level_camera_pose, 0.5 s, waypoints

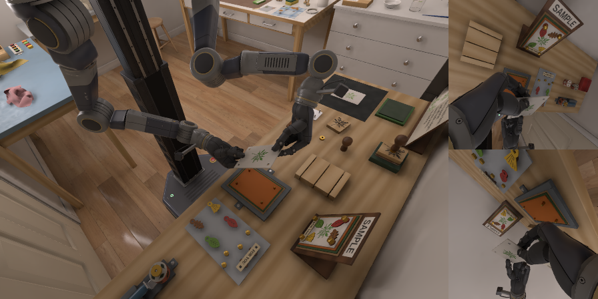R -6 544 408, 73 -53 -43, 42 84 -33, 0, tips 15 42 124, 23 54 125, 7 53 125, -10 40 61, -21 39 55. L 92 481 377, -84 32 -44, -46 -85 26, 0, tips 15 -40 124, 24 -53 126, 6 -54 125, -10 -43 56, -22 -42 51. Base. Camera 1484, -9 77 63, 99 11 0
R498636352573447457542584467000t500500500i500500500m500500500r500500500l500500500 L523620344416532456454415526000t500500500i500500500m500500500r500500500l500500500 B500500500

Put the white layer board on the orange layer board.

Rt503524489i498489495m498487493r500501497l500501497 L523620344416532456454415526016t500509500i499490500m500492500r500502503l501501503
